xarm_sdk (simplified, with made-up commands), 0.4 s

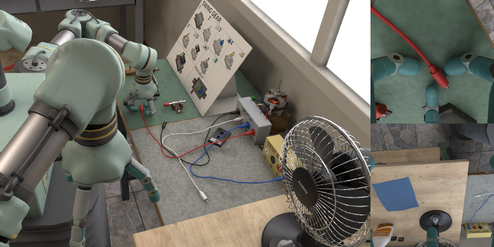R 258 -300 396, -1 0 -100, 34 94 0, 142, tips 0 -82 147, 71 41 147, -71 41 147. L 338 423 1, 0 11 -99, -100 -3 0, 33, tips 0 24 133, 21 -12 132, -21 -12 132. Camera 314 -678 881, 13 75 -65, 99 -11 7
right.set_servo_cartesian([258.2, -300.0, 396.5, -179.9, -0.4, 160.0])
right.set_gripper_position(850)
right.move_thumb(0.0, -81.8, 146.7)
right.move_index(70.7, 40.8, 146.7)
right.move_middle(-70.7, 40.8, 146.7)
left.set_servo_cartesian([337.7, 422.6, 1.4, -179.9, 6.2, -88.0])
left.set_gripper_position(194)
left.move_thumb(0.0, 24.3, 132.7)
left.move_index(20.6, -11.9, 132.3)
left.move_middle(-21.3, -12.4, 132.5)

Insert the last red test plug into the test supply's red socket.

right.set_servo_cartesian([258.3, -299.9, 396.5, -180.0, -0.5, 160.0])
left.set_servo_cartesian([337.7, 422.8, 0.9, -180.0, 6.2, -88.0])
left.set_gripper_position(109)
left.move_thumb(0.0, 16.4, 132.7)
left.move_index(14.2, -8.5, 132.3)
left.move_middle(-14.8, -8.0, 132.5)
